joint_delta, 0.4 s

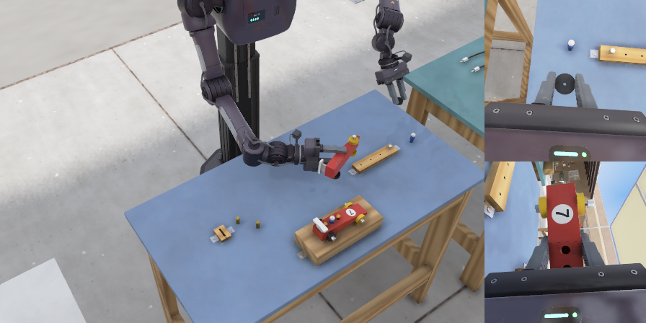R joints 22 0 1 60 -61 3 83, 628 20 130, 50 87 0, 0 0 100, 44. L joints 30 86 -50 121 -42 -34 -65, 485 359 127, 58 7 -81, 12 -99 0, 29. Torso joints 811. Base. Camera 1576 -770 1396, -62 29 -73, 44 90 -3

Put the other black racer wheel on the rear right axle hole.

R500500500500500500500490 L621335558501229454606495 B500500500
